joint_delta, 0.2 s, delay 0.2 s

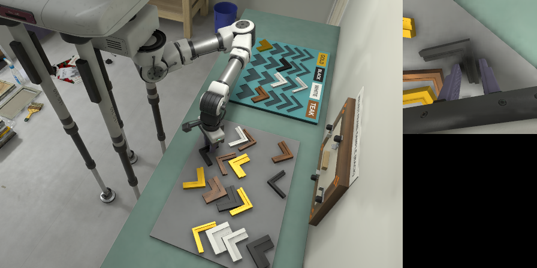R joints -45 98 87 139 83 86 37, 524 -134 29, 0 0 -100, -75 66 0, 30. Torso joints 601. Base. Camera 721 -730 896, -22 58 -79, 93 36 0

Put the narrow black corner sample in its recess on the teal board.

R501497507501508498503479
